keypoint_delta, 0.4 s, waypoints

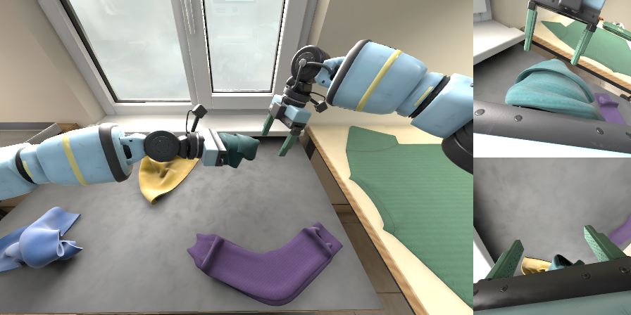R 112 292 385, -28 95 -11, 34 0 -94, 97. L 19 285 346, 90 30 31, 34 -8 -94, 10. Base. Head 0 43. Camera 609, 0 68 73, 100 0 0

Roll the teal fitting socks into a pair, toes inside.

R504511501488497502491497494 L500505499497517496494512504 B500500500
